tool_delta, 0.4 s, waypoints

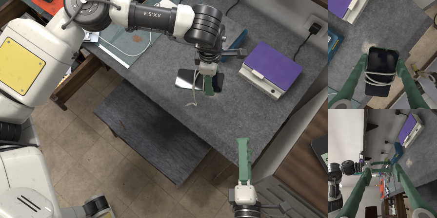R 208 844 186, 9 19 98, 32 92 -21, 60. L 143 948 447, 15 99 -7, -23 -3 -97, 75. Camera 1416, -2 94 34, 100 2 0

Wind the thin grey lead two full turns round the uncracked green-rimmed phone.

R500500500 L494489529499484543491
